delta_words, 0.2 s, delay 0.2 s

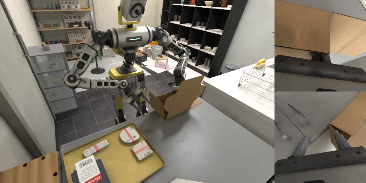R 59 614 707, 69 70 -19, 71 -58 39, 72. L 346 623 781, 22 88 -43, 87 3 50, 3. Base. Camera 1451, 1 57 82, 100 -2 0

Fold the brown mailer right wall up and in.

R right 43 up 52 near 54 tipnear 2 ccw 1 tipleft 6 open 1 L right 1 down 2 away 1 tipaway 1 tipright 2 close 3 B500500500
